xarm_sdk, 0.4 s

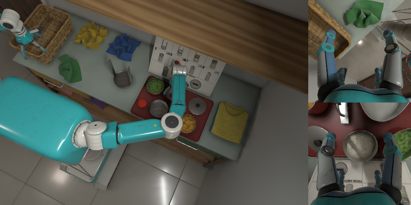R 488 -480 106, 0 -1 -100, 71 71 -1, 126, tips 0 -73 123, 72 0 123, 0 72 123, -72 0 123. L 339 298 275, -1 0 -100, 0 -100 0, 126, tips 0 73 123, 73 0 123, 0 -73 123, -73 0 123. Base. Camera -44 -582 1330, 31 14 -94, 40 -92 0
right.set_servo_cartesian([487.7, -480.5, 105.7, -179.6, 0.4, 134.9])
right.set_gripper_position(850)
right.move_thumb(0.0, -72.6, 123.2)
right.move_index(72.4, 0.0, 123.3)
right.move_middle(0.0, 72.4, 123.3)
right.move_ring(-72.4, 0.0, 123.3)
left.set_servo_cartesian([338.7, 298.2, 274.9, 179.8, 0.3, 0.2])
left.set_gripper_position(850)
left.move_thumb(0.0, 72.7, 123.1)
left.move_index(72.8, 0.0, 123.1)
left.move_middle(0.0, -72.8, 123.1)
left.move_ring(-72.8, 0.0, 123.1)
base.move(0.0, 0.0, 0.0)

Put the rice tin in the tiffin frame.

right.set_servo_cartesian([486.7, -479.6, 85.3, -179.8, 0.5, 134.6])
right.move_thumb(0.0, -72.5, 123.2)
right.move_index(72.3, 0.0, 123.3)
right.move_middle(0.0, 72.3, 123.3)
left.set_servo_cartesian([338.5, 298.3, 275.0, 179.8, 0.4, 0.2])
